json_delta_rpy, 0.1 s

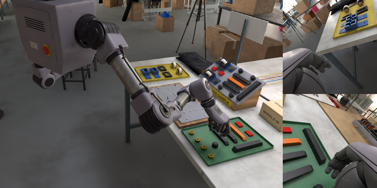R 347 -605 87, 0 1 -100, 2 -100 -1, 36, tips 15 21 124, 23 72 125, 5 72 125, -11 41 66, -27 38 59. L 440 299 131, 0 0 -100, -100 0 0, 96, tips 15 12 123, 26 -105 124, 5 -106 125, -16 -106 122, -40 -102 103. Base. Camera -546 -845 773, 69 52 -50, 61 -79 2

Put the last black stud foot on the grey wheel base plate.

{"right": {"position": {"x": -0.9, "y": -1.1, "z": -5.5}, "rotation": {"roll": 0.1, "pitch": 0.0, "yaw": -0.3}, "grip": 0.36}}
